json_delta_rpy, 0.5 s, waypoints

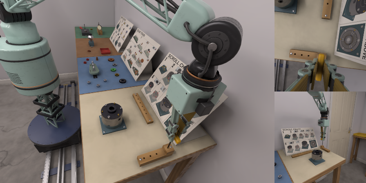R -318 -1011 1005, 0 0 -100, 58 -81 0, 14. Base. Camera -640 -920 1419, 77 15 -62, 27 -96 9

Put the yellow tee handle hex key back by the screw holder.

{"arm": {"position": {"x": 0.1, "y": 0.1, "z": -8.2}, "grip": 0.06}, "base": {"forward": 0.1, "left": 0.1, "turn_left": 0.0}}
